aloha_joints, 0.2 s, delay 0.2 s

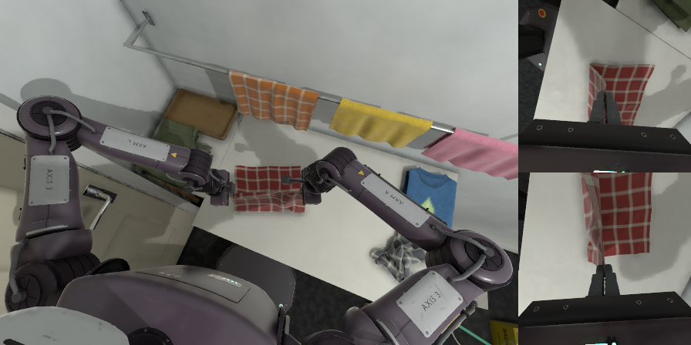R joints 71 49 -92 106 -69 -12 39, 430 -158 180, 2 16 -99, 97 24 6, 2. L joints 98 30 -127 120 -52 -14 97, 367 98 181, 8 -8 -99, 97 24 6, 2. Torso joints 891. Base. Camera 218 -125 988, 29 16 -94, 24 -97 -9
[1.712, 0.531, -2.214, 2.089, -0.916, -0.240, 1.690, 0.02, 1.245, 0.859, -1.603, 1.850, -1.209, -0.209, 0.683, 0.02, 0.891, 0.000, 0.000, 0.000]

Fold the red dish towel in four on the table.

[1.623, 0.556, -2.188, 1.870, -0.885, -0.139, 1.479, 0.03, 1.236, 0.683, -1.620, 1.565, -1.203, -0.151, 0.600, 0.01, 0.891, 0.000, 0.000, 0.000]
